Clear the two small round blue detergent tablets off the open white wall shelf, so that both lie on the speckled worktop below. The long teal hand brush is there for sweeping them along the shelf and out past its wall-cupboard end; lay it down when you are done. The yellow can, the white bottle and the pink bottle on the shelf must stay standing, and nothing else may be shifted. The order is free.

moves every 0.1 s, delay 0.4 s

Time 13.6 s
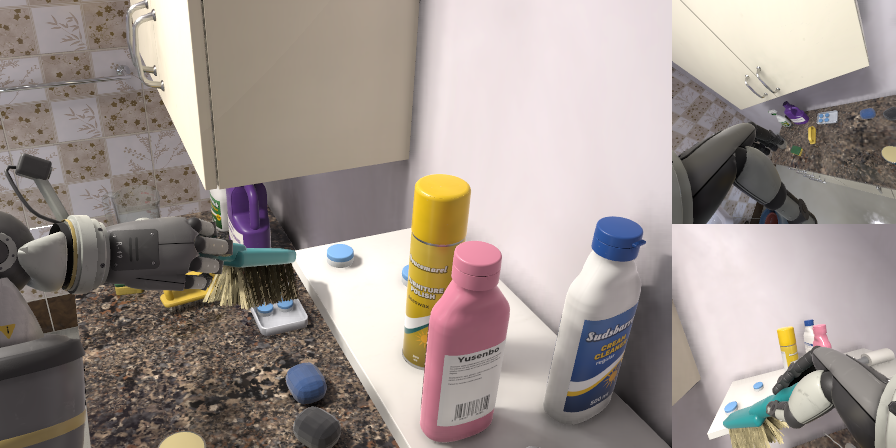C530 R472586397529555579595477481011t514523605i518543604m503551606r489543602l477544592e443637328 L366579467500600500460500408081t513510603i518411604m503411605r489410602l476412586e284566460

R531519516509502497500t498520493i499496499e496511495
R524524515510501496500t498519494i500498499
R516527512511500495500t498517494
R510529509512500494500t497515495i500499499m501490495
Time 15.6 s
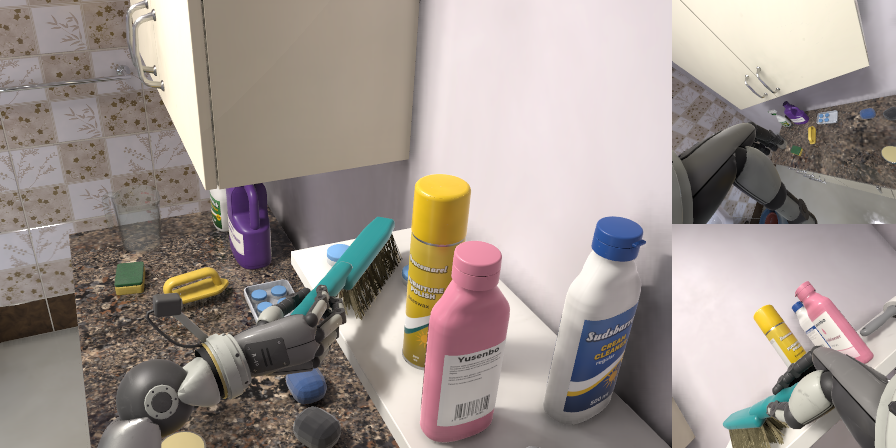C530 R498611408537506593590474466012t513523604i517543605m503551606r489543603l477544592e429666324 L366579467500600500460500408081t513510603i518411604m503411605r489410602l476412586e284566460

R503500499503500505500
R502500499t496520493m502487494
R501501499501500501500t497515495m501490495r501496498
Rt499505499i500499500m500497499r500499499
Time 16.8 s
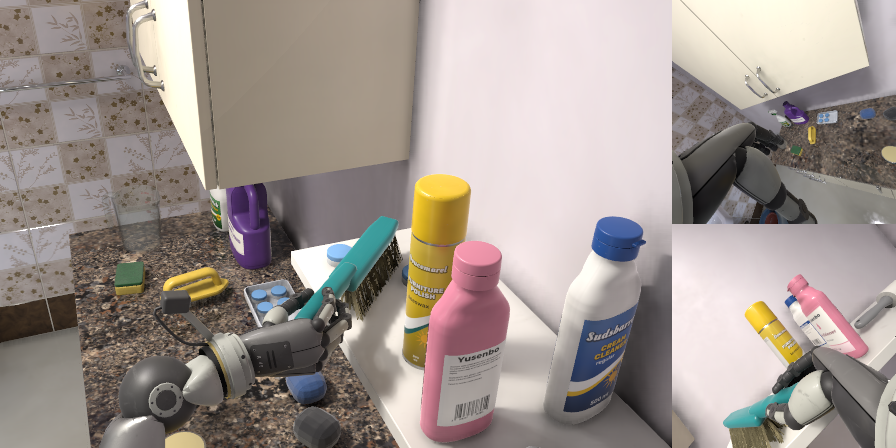C530 R499611407537506593592483465015t513521605i518544604m502553606r488544603l477545592e430666325 L366579467500600500460500408081t513510603i518411604m503411605r489410602l476412586e284566460

Ri498515500r502512498l501508500
Rt500501500i498509500m501501499r503513498l500508500
R500500500t501512499i499499500r500503500
Rt502522497i500488500m500496500r499500501l500501500
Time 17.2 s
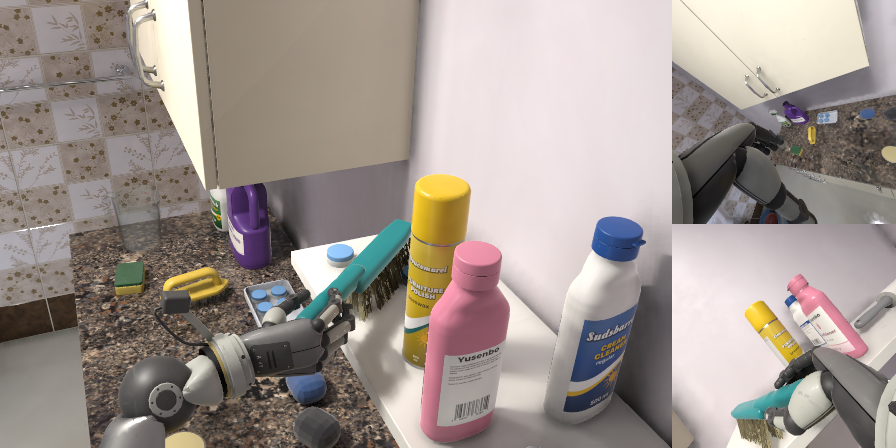C530 R499611407537506593592483465029t513515604i519555604m502560605r489553602l477552592e430666324 L366579467500600500460500408081t513510603i518411604m503411605r489410602l476412586e284566460

Rt503530491i500482498m500493499r499497501
Rt504532485i500480495m500490498r500496500
Rt501516493i500488497m500494499
Rt499508498i500496500m500493499l500497500
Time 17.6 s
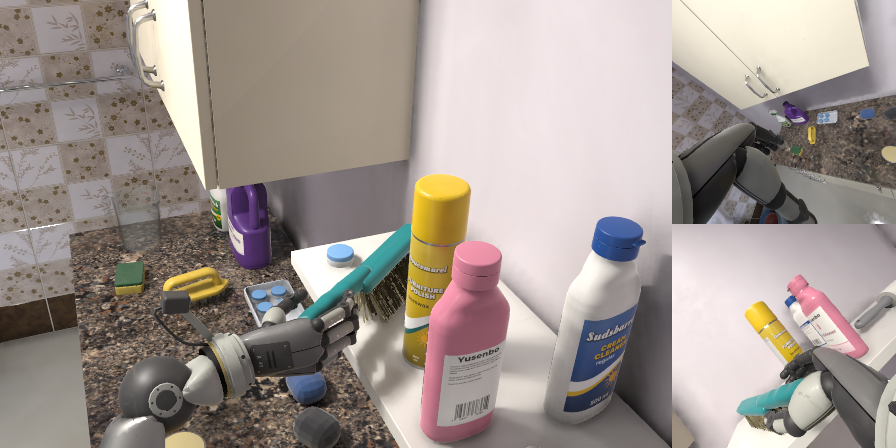C530 R499611407537506593592482465039t513515604i517569604m504565604r491567601l477563592e430666325 L366579467500600500460500408081t513510603i518411604m503411605r489410602l476412586e284566460

Rt498499501i500505502m500495500l500496500
Rt498495502i500508502m500496500r500500501
Rt499495502i500508502
Rt499495501m501497500
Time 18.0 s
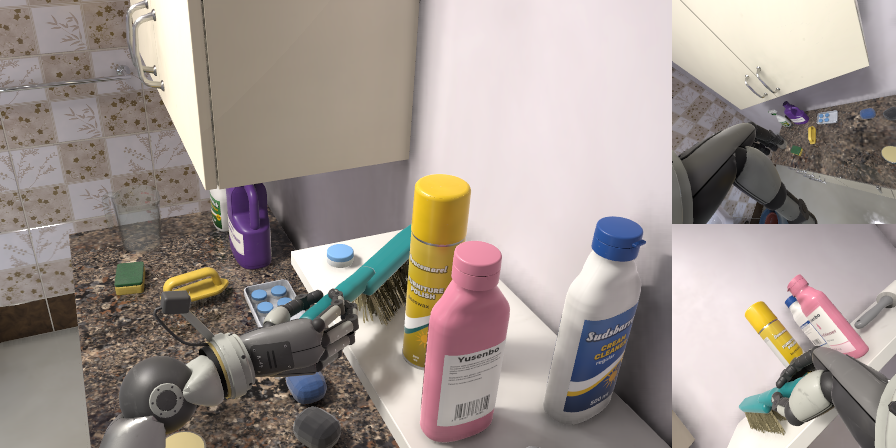C530 R499611407537506593592482465011t515534601i518552602m503563604r490563601l477562592e430666325 L366579467500600500460500408081t513510603i518411604m503411605r489410602l476412586e284566460

R500499500498501502500t500499500i500501500m501496499l500498500
R500497499495502504500t500499500m500497500
R500496498493503506500i499499500
R500496498491503508500t500499500
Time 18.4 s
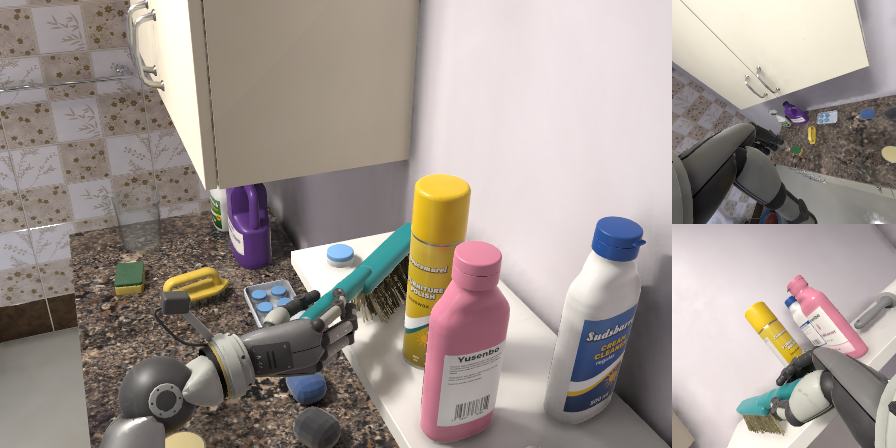C530 R499611407537506593592482465019t513528603i518558605m503562605r490563602l477558592e430666325 L366579467500600500460500408081t513510603i518411604m503411605r489410602l476412586e284566460

R501497498490504509500t500501500i501500500m500501500
R502497499489505510500t500501500i501501500l500501500
R503497499487505511500t500499500m501502500r500501500l500502500
R504497500486505512500t500496500m500501500l500504500
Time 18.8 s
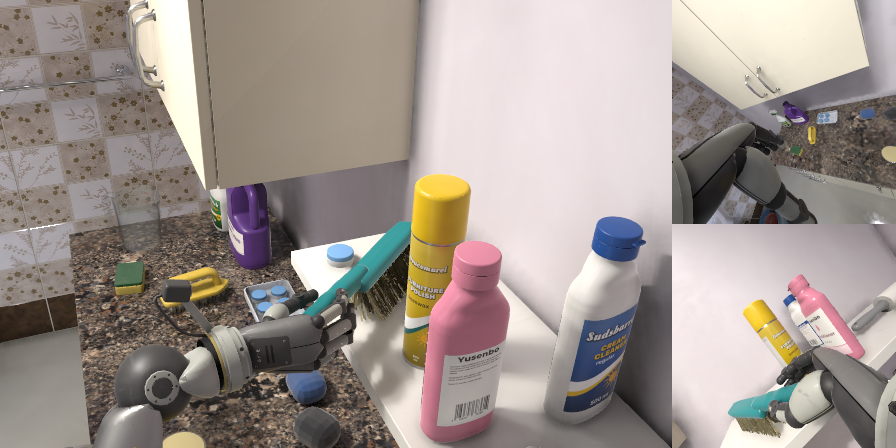C530 R500611407539513591592485463021t512525604i518559605m503560605r490563602l477556592e432662324 L366579467500600500460500408081t513510603i518411604m503411605r489410602l476412586e284566460

R504498500487506511500t500492501i500505500m500505500r500504500l500508500
R504499501488505510500t500489501i499507500m500507500r500506500l500510500
R504500501489505510500m500505500
R503499501490504509500i500502500m500501500r499501500
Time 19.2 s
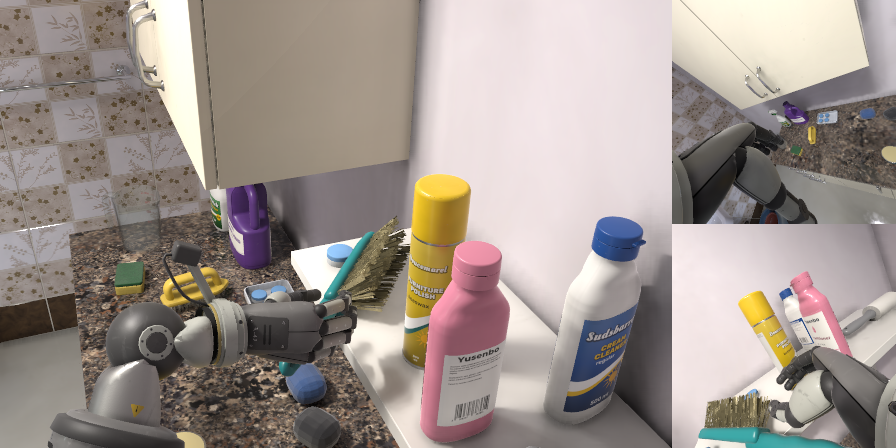C530 R500610406541534585591492459022t513525604i518560605m504561605r490563602l477557592e437652325 L366579467500600500460500408081t513510603i518411604m503411605r489410602l476412586e284566460

R502499501492503507500
R502500500494502505500r500498500
R501500500r500498500
hold
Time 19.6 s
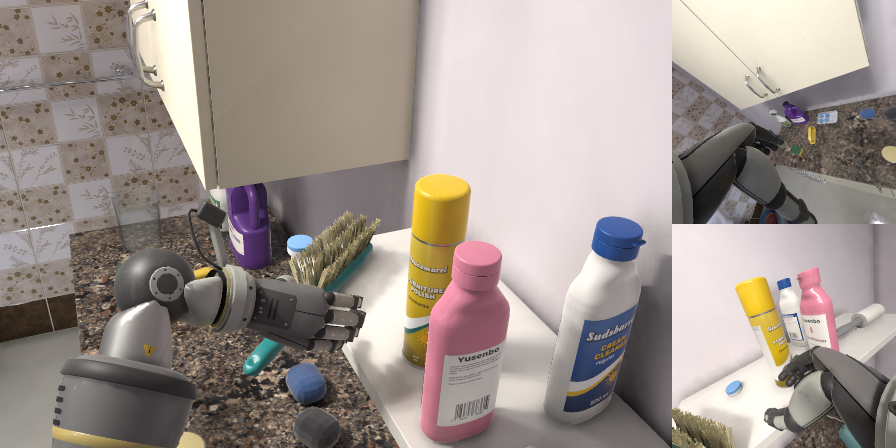C530 R502610406540555573588498453039t512515605i518566605m504567605r490569602l477567592e442639328 L366579467500600500460500408081t513510603i518411604m503411605r489410602l476412586e284566460

hold
R497500501498501497500t500498500i500501500m500501500r500501500l500501499
R494500503496503494500t500495500i500505500m500504500r500505500l500505500
R490501505493504491500t500495500m500505500l500505500
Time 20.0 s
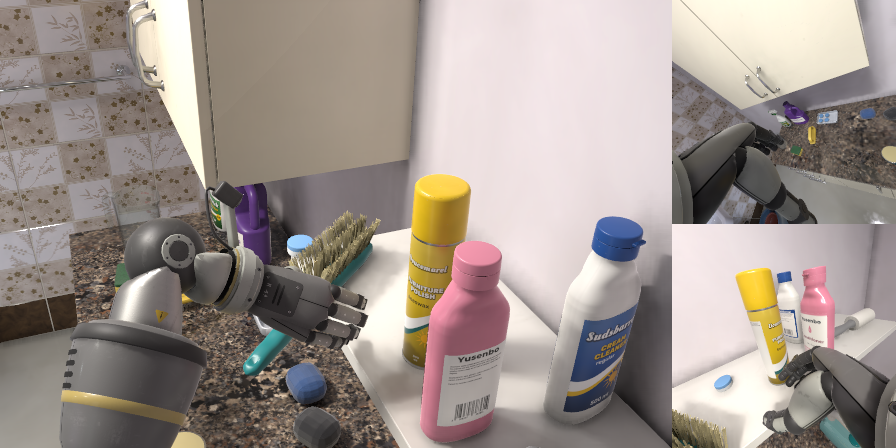C530 R503611406538564567587500450040t512513605i518566605m504566605r489567602l477568592e444633330 L366579467500600500460500408081t513510603i518411604m503411605r489410602l476412586e284566460

R487501506491504488500
R485501507490505486500
R485501507489505486500
R485501507489505486500
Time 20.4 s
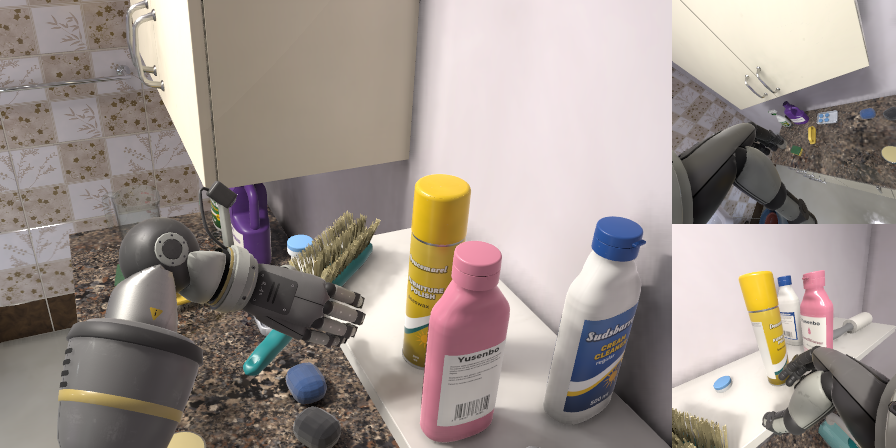C530 R502611406542564564586495448044t512511605i518568605m504568605r489568602l477570592e444633330 L366579467500600500460500408081t513510603i518411604m503411605r489410602l476412586e284566460

R485502508489505486500
R486503507489504486500
R486503507489504486500
R486503506489504486500
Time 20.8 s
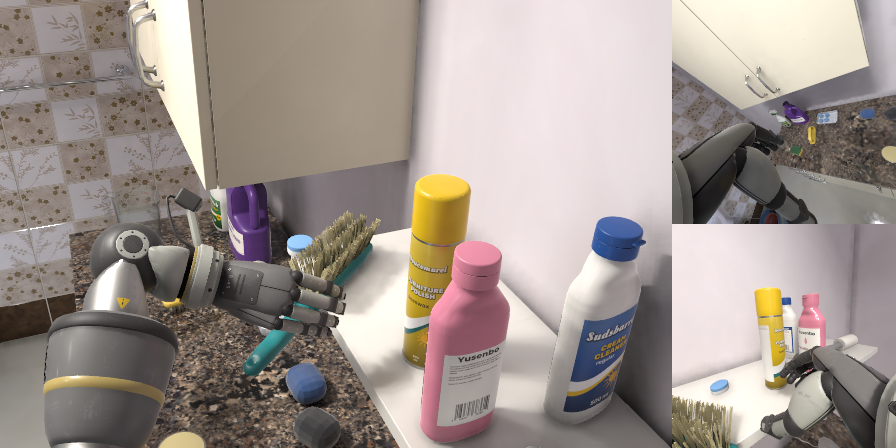C530 R496611408559563551578471445050t512508605i518571605m504571605r489571602l477573592e445631330 L366579467500600500460500408081t513510603i518411604m503411605r489410602l476412586e284566460

R486504507489504486500
R487505506489504486500
R487504506489504486500
R488505506489504486500
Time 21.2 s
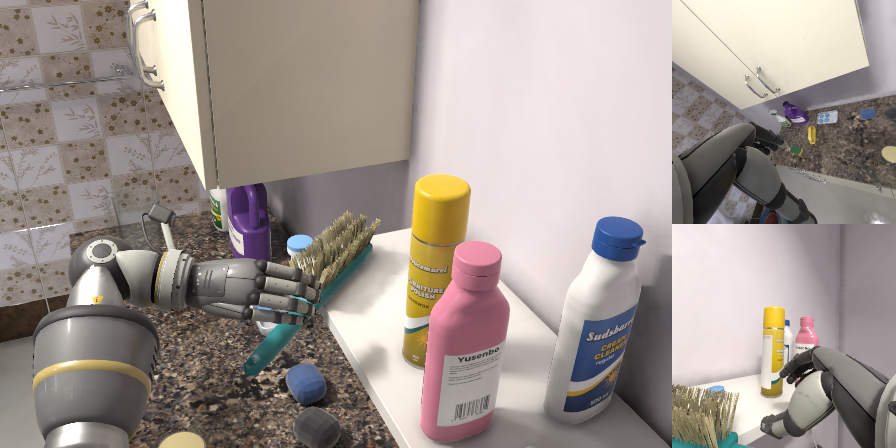C530 R490612411574556537566447447050t512508605i518571605m504571605r489571602l477573592e445628332 L366579467500600500460500408081t513510603i518411604m503411605r489410602l476412586e284566460

R489506506489503486500
R489507506489503486500
R490508505489503486500
R492507504491503488500e503498508
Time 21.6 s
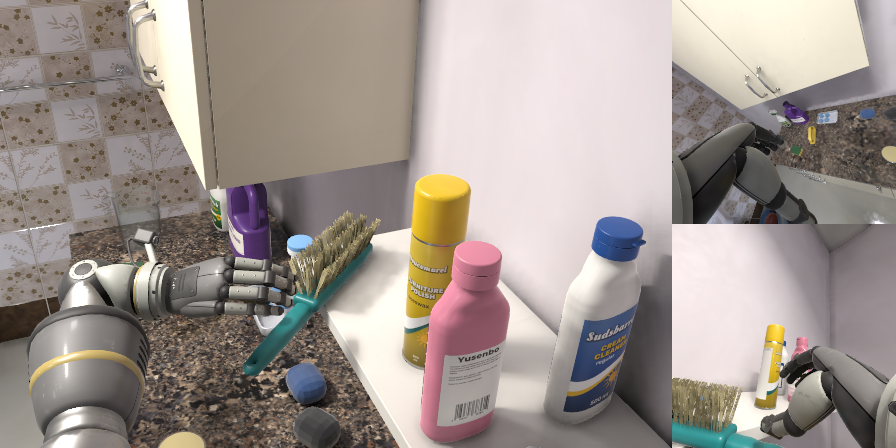C530 R485613413587543524549426454050t512508605i518571605m504571605r489571602l477573592e447624335 L366579467500600500460500408081t513510603i518411604m503411605r489410602l476412586e284566460

R494506503493502491500e502501507
R496505503493502492500e501506504 Le499500500
R496505503493502491500e502507503
R495508502491502488500e502506502
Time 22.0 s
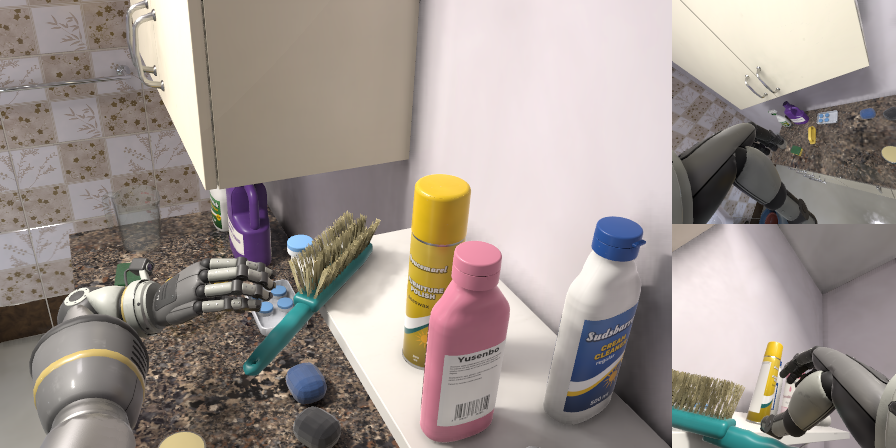C530 R480615415595527514530411466050t512508605i518571605m504571605r489571602l477573592e448621339 L366579467500600500460500408081t513510603i518411604m503411605r489410602l476412586e284566460

R494508503489502486500e502504502
R494511503488502486500
R495511502489502486500
R495512502489502485500
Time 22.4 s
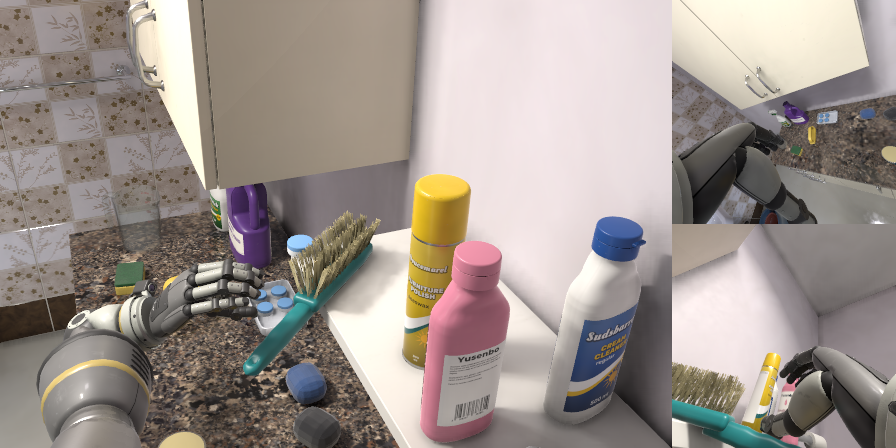C530 R478618416599514508516404475050t512508605i518571605m504571605r489571602l477573592e448623341 L366579467500600500460500408081t513510603i518411604m503411605r489410602l476412586e284566460

R495513502489502485500
R496513501489502485500
R498512500489501485500e501501500
R499512499489501486500e501500499
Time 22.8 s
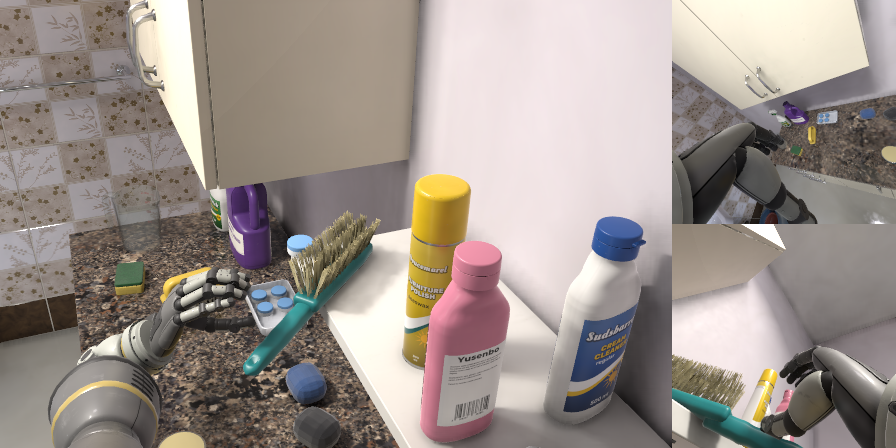C530 R476621417600494505495401491050t512508605i518571605m504571605r489571602l477573592e449624342 L366579467500600500460500408081t513510603i518411604m503411605r489410602l476412586e284566460

R500512498489501486500e501500499
R501513498489501485500e500500498
R502513497489501485500e499500498 Le500499499
R503513496490501485500e500502496
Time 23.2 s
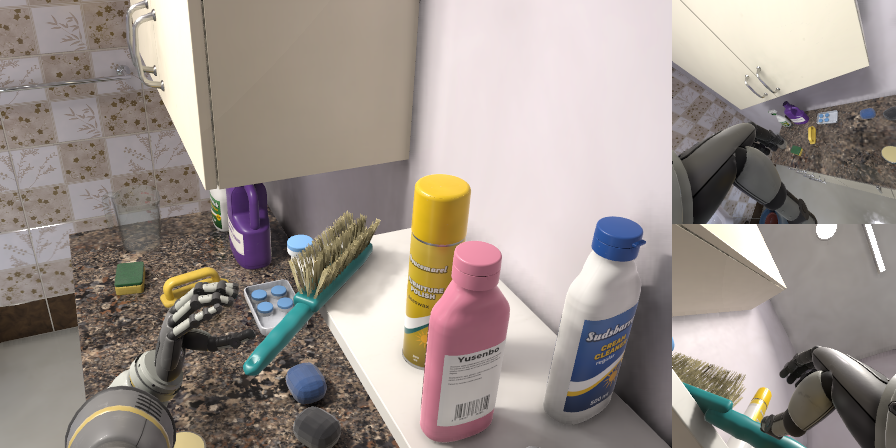C530 R474626418596473505472404508050t512508605i518571605m504571605r489571602l477573592e449625342 L366579467500600500460500408081t513510603i518411604m503411605r489410602l476412586e284566460

R504511495490500485500e500503495
R505512495490500485500e500502495
R505511494490500485500e500502495
R506511494489501485500
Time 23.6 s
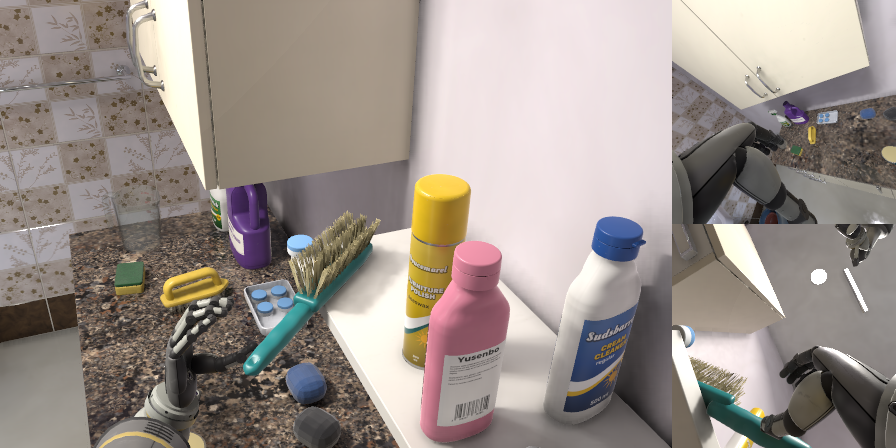C530 R474631417588453510452415523050t512508605i518571605m504571605r489571602l477573592e449625342 L366579467500600500460500408081t513510603i518411604m503411605r489410602l476412586e284566460

R507510493489501485500
R508509493490500485500
R508509493490499485500e495511487
R509508493490500485500e494514485
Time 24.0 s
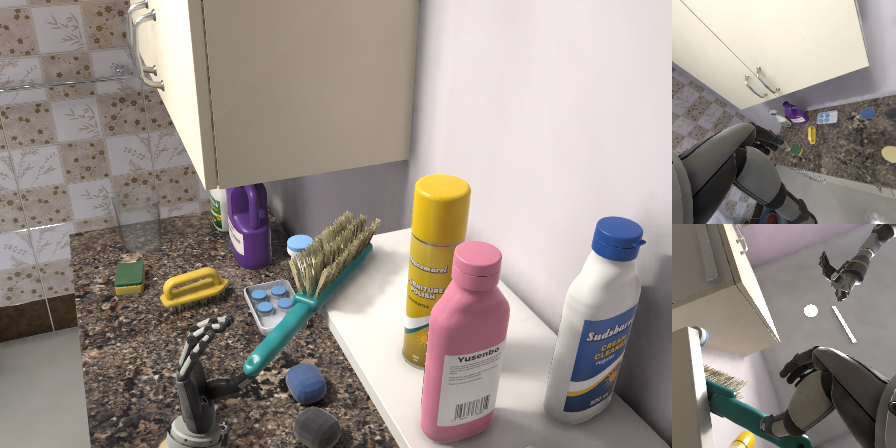C530 R475635415575436518435433534050t512508605i518571605m504571605r489571602l477573592e448626339 L366579467500600500460500408081t513510603i518411604m503411605r489410602l476412586e284566460

R510507492490500485500e493514487
R510505492490499485500e495510489
R510504492490499485500e495509491
R510505493490500486500e496508493
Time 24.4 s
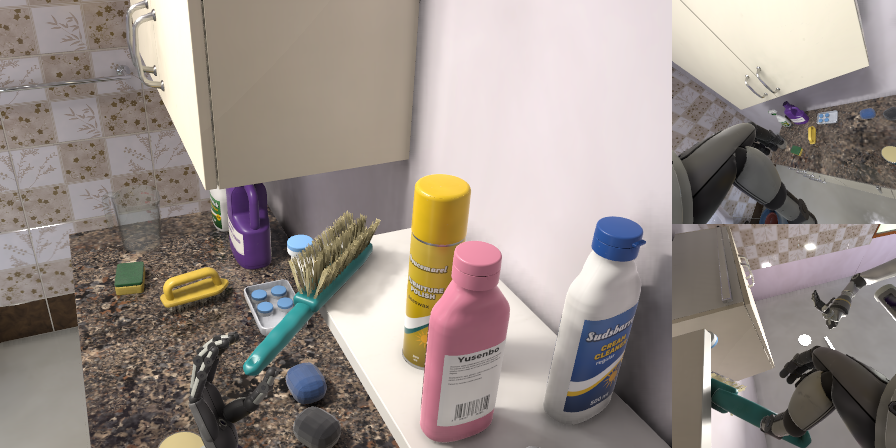C530 R478638412559424529422456543050t512508605i518571605m504571605r489571602l477573592e446629334 L366579467500600500460500408081t513510603i518411604m503411605r489410602l476412586e284566460

R509501494493500488500e498506497
R507498497495500492500e499505498
R505492501e498503496
R505485504499500499500e498503496
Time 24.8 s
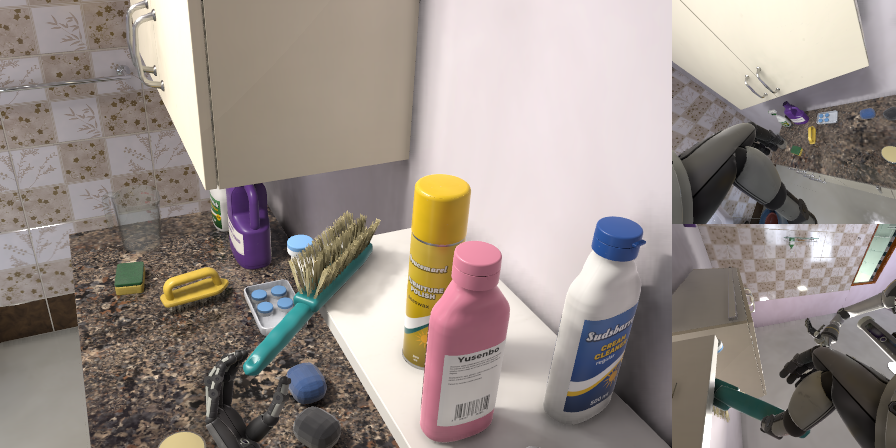C530 R481641409540418541414481547050t512508605i518571605m504571605r489571602l477573592e444634329 L366579467500600500460500408081t513510603i518411604m503411605r489410602l476412586e284566460

R504480507
R505479507
R504482507
R504485506
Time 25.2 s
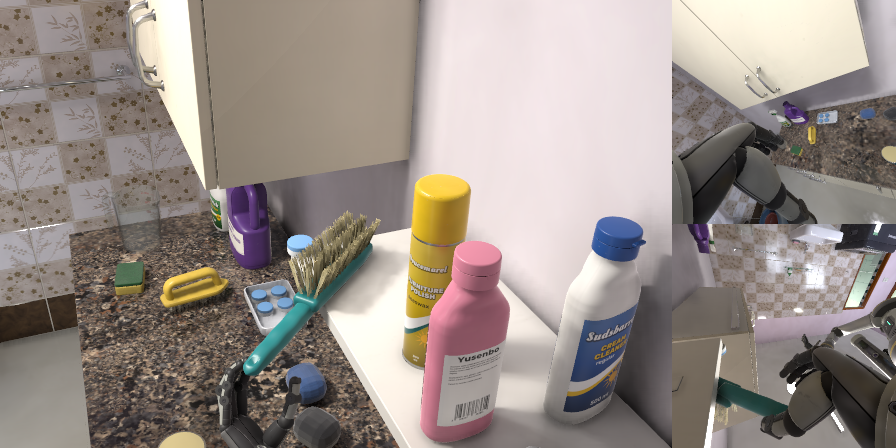C530 R484640408530417547413496548050t512508605i518571605m504571605r489571602l477573592e443636328 L366579467500600500460500408081t513510603i518411604m503411605r489410602l476412586e284566460

R503488504
hold
hold
hold
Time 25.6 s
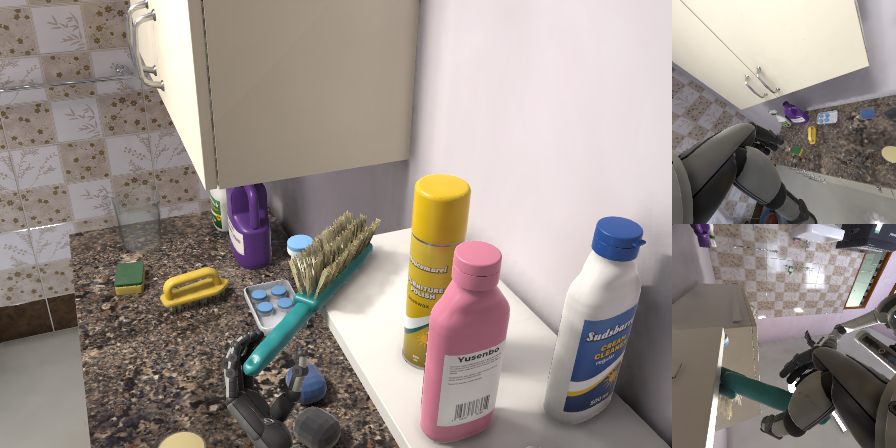C530 R486632411529417548412497548050t512508605i518571605m504571605r489571602l477573592e443636327 L366579467500600500460500408081t513510603i518411604m503411605r489410602l476412586e284566460

hold
R500500501498499502500t500501500i500499500m500499500r500499500
R499500501495499504500t500502500i500498500m500498500r500498500l500499500
R499500499492499505500i500499500m500499500r500497500l500496500
R499499499490499506500t501510499i499495500m500498500r500495500l500495500
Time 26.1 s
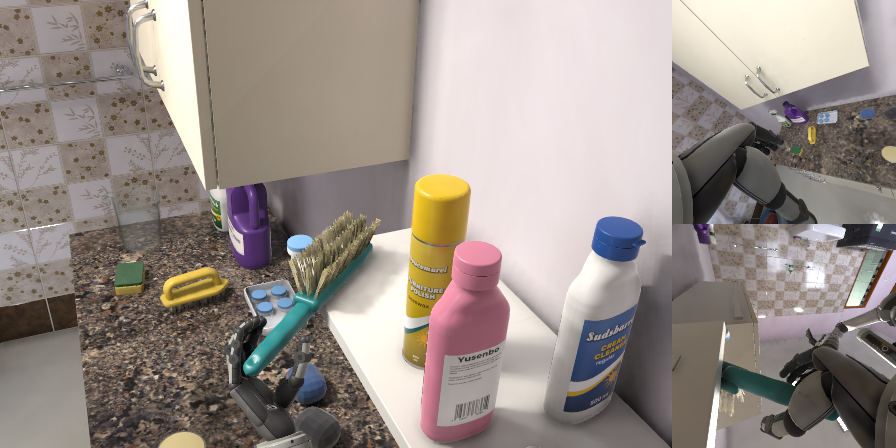C530 R487629412529417547412497548050t512508605i518571605m504571605r489571602l477573592e443636327 L366579467500600500460500408081t513510603i518411604m503411605r489410602l476412586e284566460

R499499500490499507500t500501500i500499500r500499500l500501500
R499499500490500507500t500502500i500496500m500495500r500497500l500499500
R500500500492500505500t500503500m500499500r500497500l500497500
R500499499494499504500t501515497i500492499m500497499
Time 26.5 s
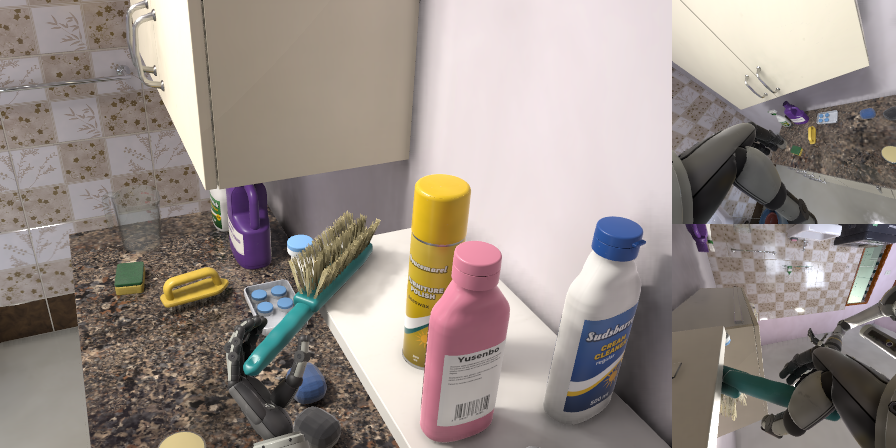C530 R487629413533422553412496547048t512510605i518570605m504570605r489570602l477571592e441638324 L366579467500600500460500408081t513510603i518411604m503411605r489410602l476412586e284566460

Rt500500499i500499500m500498500l500501499
R500500500t500496500m500497500l500499500
Rl500499500
Rt500502501i500496500m500498500r500496500l500497500
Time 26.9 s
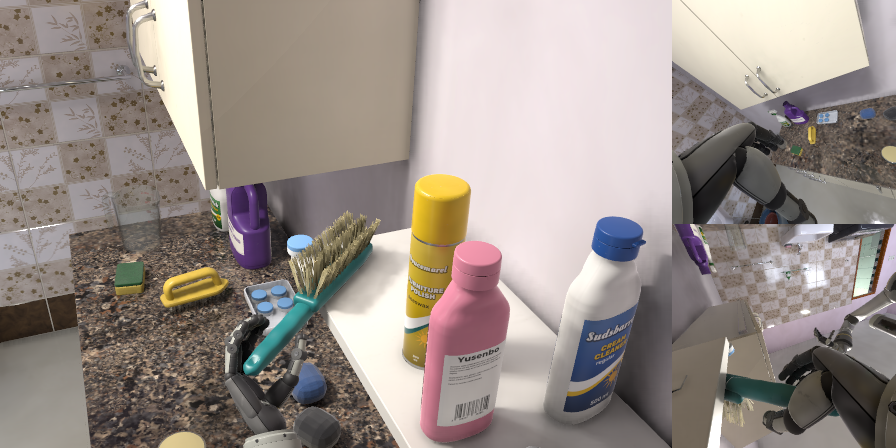C530 R487629413539434564412494548039t513514605i518565605m504567605r489566602l477568592e437640318 L366579467500600500460500408081t513510603i518411604m503411605r489410602l476412586e284566460

Rt500508501i500492500m500495500r500492500l500494500
Rt500511500i500490500m500492500r500490500l500492500
Rt500504500i500495500m500490500r500494500l500490500
Rt500504500i500495500m500495500r500494500l500495500
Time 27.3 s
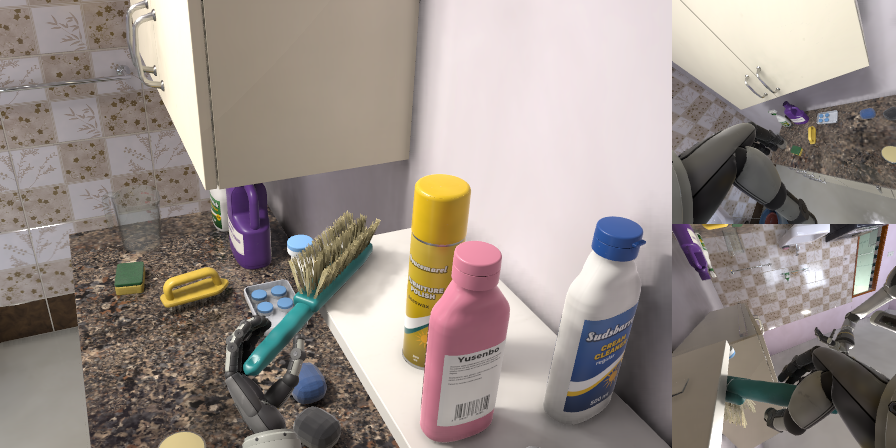C530 R487629413540436566412494547036t513516604i518564605m504564605r489564602l477567592e436640317 L366579467500600500460500408081t513510603i518411604m503411605r489410602l476412586e284566460

Rt500500499i500499500m499500500l500495500
Rt501516495i499492498m500498499r500497500l500496500
Rt503530487i499485494m500493497
Rt505537480i499479491m501489495
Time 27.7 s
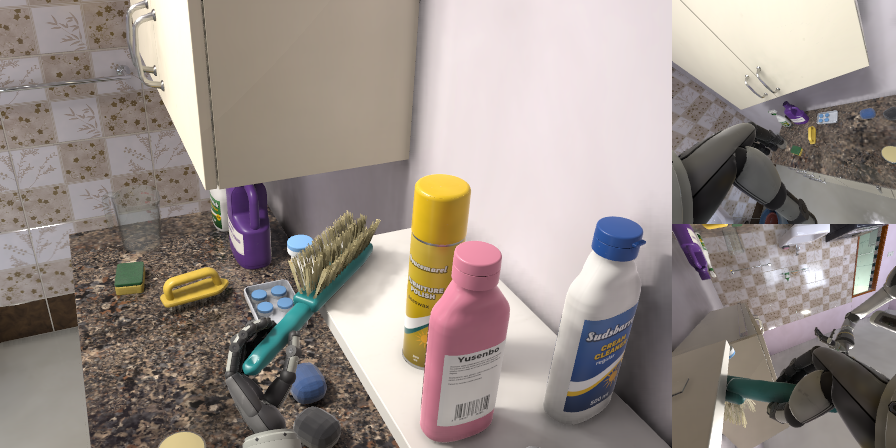C530 R487629413540436566412494547020t513523605i518556606m504556605r489555602l477558592e436640317 L366579467500600500460500408081t513510603i518411604m503411605r489410602l476412586e284566460

Rt505535481l501498499
Rt505535481i500477490m500488495r500498500l501497499
hold
Rl499500500
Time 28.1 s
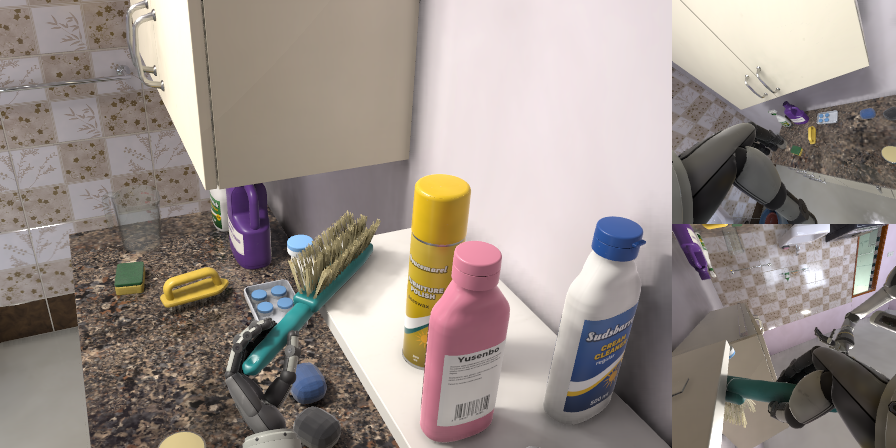C530 R487629413540436566412494547017t513526604i517554605m503556605r489551603l476552592e436640317 L366579467500600500460500408081t513510603i518411604m503411605r489410602l476412586e284566460

Rl500500501
hold
R499496500
R499489500502500502500
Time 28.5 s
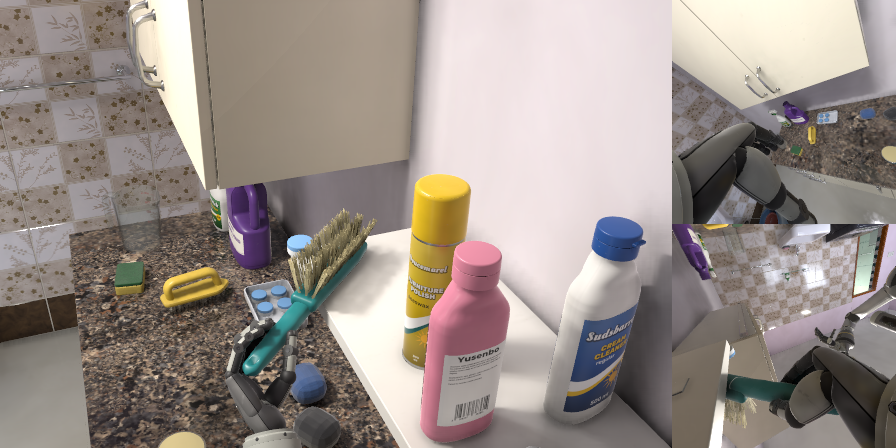C530 R487629413540436566412494547016t512527604i513555605m502555605r489549603l477549591e436640317 L366579467500600500460500408081t513510603i518411604m503411605r489410602l476412586e284566460

R499481500505500504500t504534482l500501500
R499475500507500507500
R498474501509500511500
R497476501510501514500
R496479501510501515500r500499499l500499499
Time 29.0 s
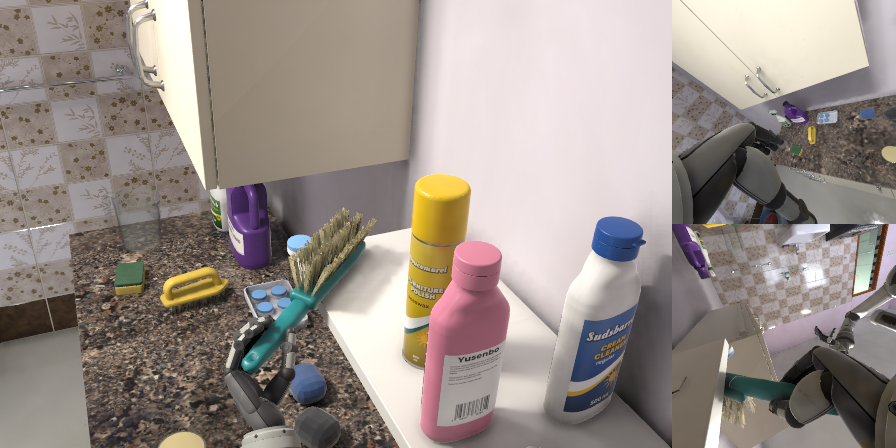C530 R487627413541436565412492547016t513527604i513555605m502555605r489549602l477550592e436640317 L366579467500600500460500408081t513510603i518411604m503411605r489410602l476412586e284566460

R496482501509500515500t503533483r501497498l500498499
R496484502509500515500
R496486502509501515500i503476490r501495498e495517501
R496488502509501515500
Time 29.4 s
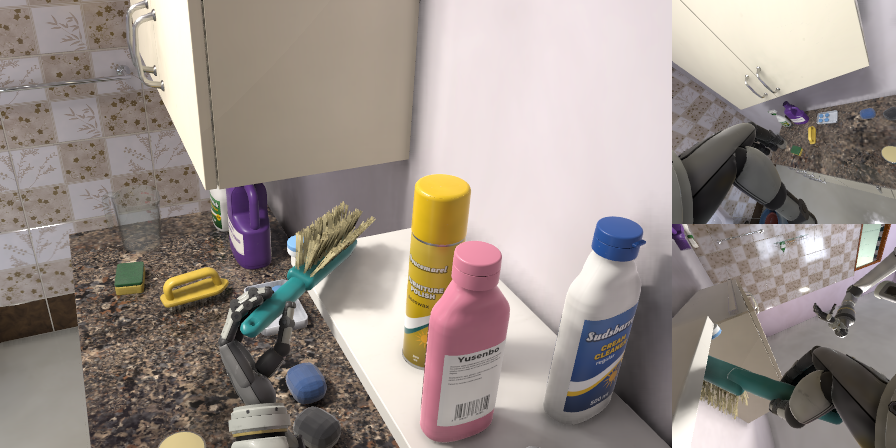C530 R486617413551436557415473546016t512527604i513555605m502555605r489550603l477551592e435643315 L366579467500600500460500408081t513510603i518411604m503411605r489410602l476412586e284566460

R496489501510501515500i501477491
R496490502509501516500t503534483i497483493m501489496r500497499
R496490502509501516500t503533484i497485494m501491496r500498499
R495491502509501515500t504531485r500499499
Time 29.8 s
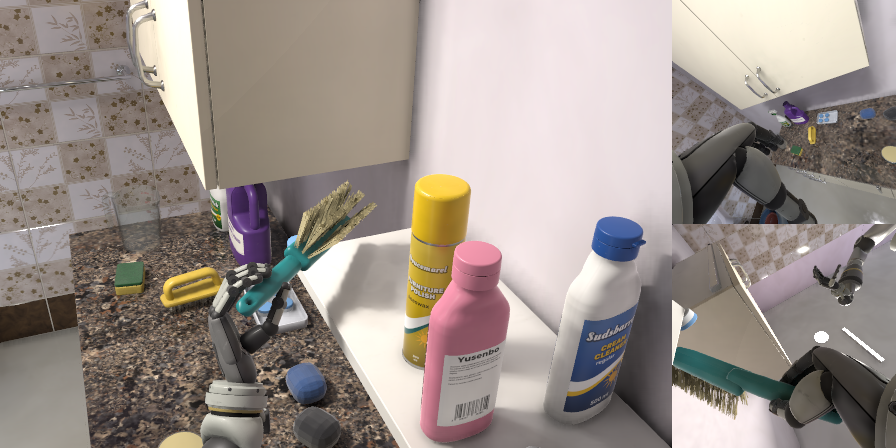C530 R485610413566443549425449542016t512527604i516555605m502555605r490549602l476550591e432648315 L366579467500600500460500408081t513510603i518411604m503411605r489410602l476412586e284566460

R495491502510501515500t504530486m501491496
R496492502510501515500i499485495r500498499e501513512
R496492503509501515500i499486495
R496493503509501515500
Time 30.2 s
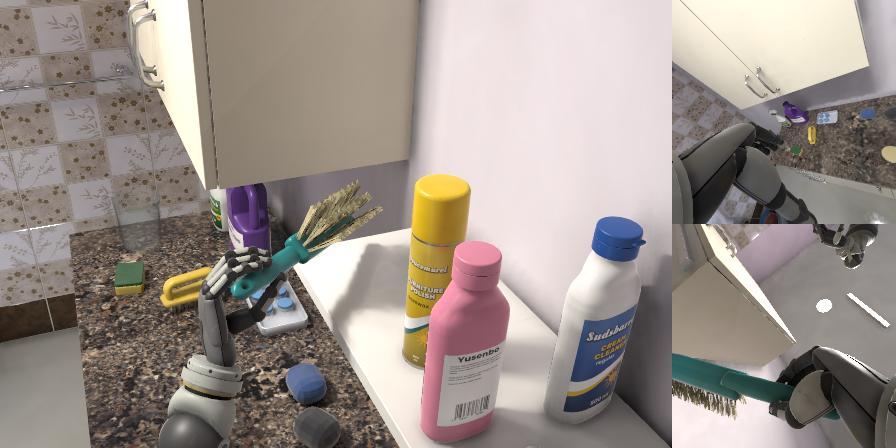C530 R484606414579455541441428535016t511525604i518553605m503555605r490548602l477551592e430657317 L366579467500600500460500408081t513510603i518411604m503411605r489410602l476412586e284566460

R496493503510502515500
R497494503510502515500
R497494503510502515500
R496495503510502515500t505530487m500492497r500499500e512489512
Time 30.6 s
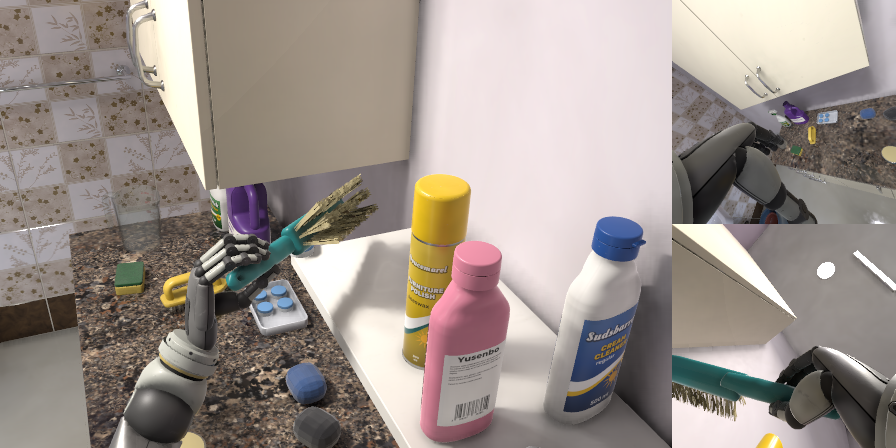C530 R483603415589470535460412526016t511524604i518552605m503555605r489548601l477551592e430663322 L366579467500600500460500408081t513510603i518411604m503411605r489410602l476412586e284566460

R496495503510502514500e513486513
R496494504510502514500e514485515
R496495504510503515500e515483517
R496495504511503514500e515480517
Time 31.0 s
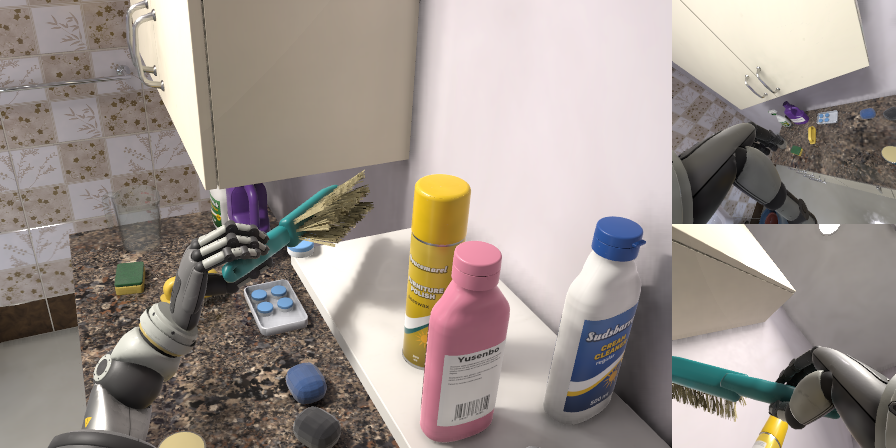C530 R482601416595487530482403514016t511524604i518552605m503555605r489548601l477551592e434661327 L366579467500600500460500408081t513510603i518411604m503411605r489410602l476412586e284566460

R496495503511503514500t506529487i499487495e514479518
R496495503511503514500e514477516
R497496503511503514500
R497496503511503513500
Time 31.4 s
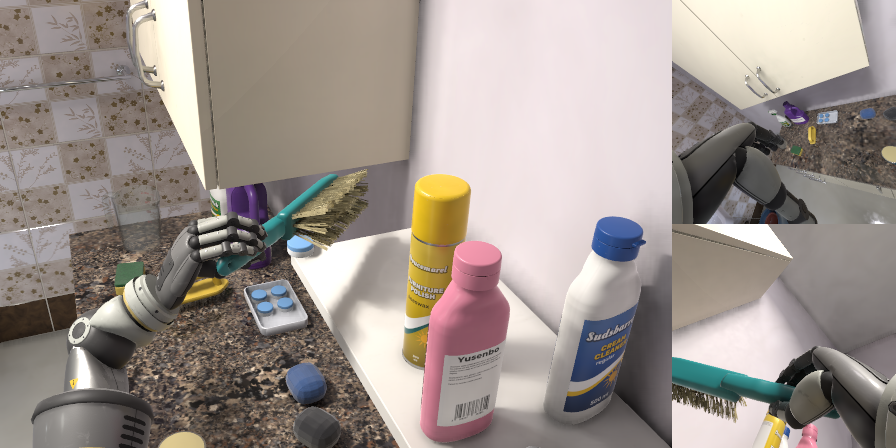C530 R480600417597505525505400501017t511524604i518552605m503555605r489548602l477551592e440655333 L366579467500600500460500408081t513510603i518411604m503411605r489410602l476412586e284566460

R497496503512504513500t505530486i499486495l499499500
R497496503512504513500
R496496504513503513500
R496496504513503512500
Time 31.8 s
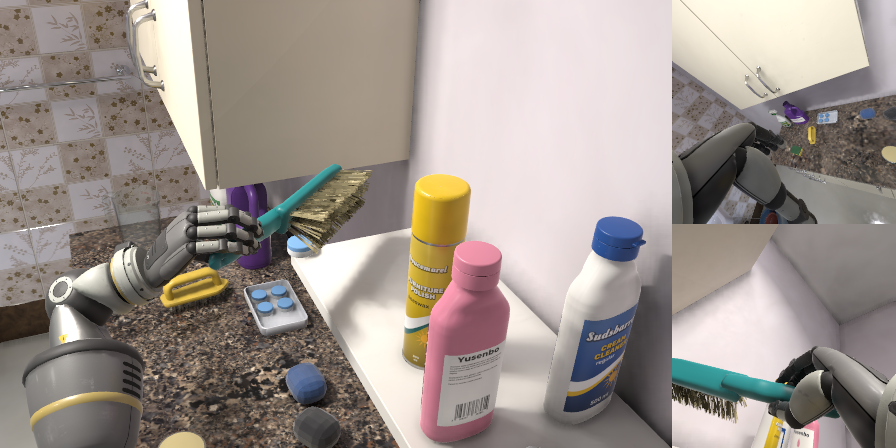C530 R479599419595522523525404485017t512524604i518553605m503555605r489548602l477551591e446645341 L366579467500600500460500408081t513510603i518411604m503411605r489410602l476412586e284566460

R496496504513504512500e500504536
R496496504513504511500e497504538
R497497503513504511500t506529487e493508542
R497498504513504511500e489512547
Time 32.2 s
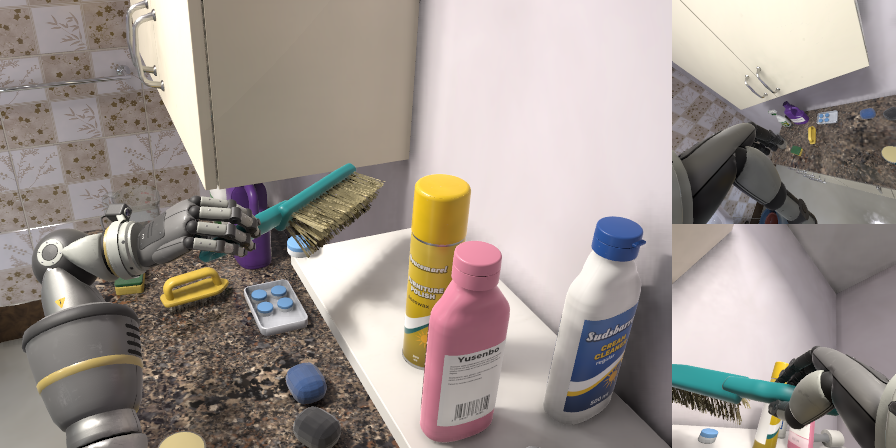C530 R477598420590537523543416468016t512525604i519553605m503555605r489547602l476550591e447649356 L366579467500600500460500408081t513510603i518411604m503411605r489410602l476412586e284566460

R497498504514505511500e482515555
R496499504514505510500e476515558
R496500504514505510500e474510554
R496500503514505509500t504528488l501500500e474504548
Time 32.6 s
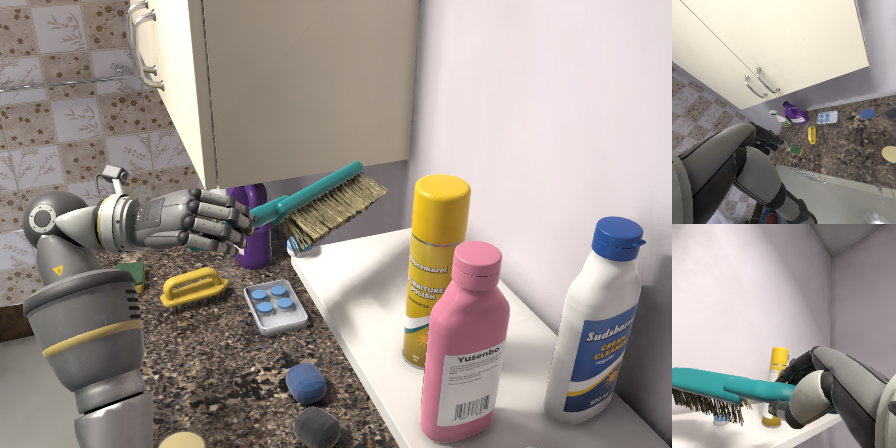C530 R476598422584548525554432451016t512525604i519553605m503555605r489547602l476550591e446652373 L366579467500600500460500408081t513510603i518411604m503411605r489410602l476412586e284566460

R496500503514505509500e474499544
R496500504514505508500e476495538
R496501504513505507500e480495529
R497500503510504505500e484495522
